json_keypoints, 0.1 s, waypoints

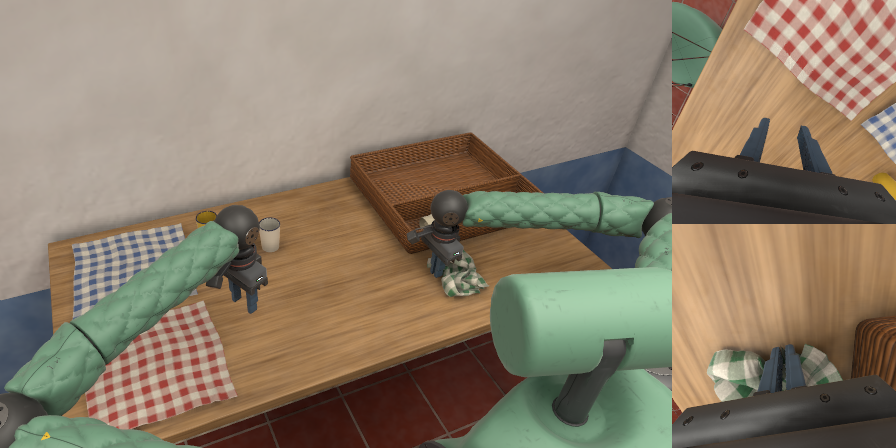R 651 -312 13, 0 0 -100, 100 -2 0, 7. L 679 209 124, 0 0 -100, 94 34 0, 40. Base. Camera -130 466 1019, 67 -40 -63, -48 -87 4
{"right": {"points": [650.8, -311.9, 133.2, 637.3, -312.2, 13.2, 664.0, -312.6, 13.2]}, "left": {"points": [679.1, 209.5, 243.6, 707.4, 219.7, 123.6, 650.9, 199.0, 123.6]}, "base": [0.0, 0.0, 0.000]}

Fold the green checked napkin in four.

{"right": {"points": [651.0, -311.9, 131.8, 639.4, -312.0, 11.8, 661.2, -312.4, 11.7]}, "left": {"points": [679.1, 209.9, 243.6, 707.4, 219.9, 123.6, 650.9, 199.3, 123.6]}}
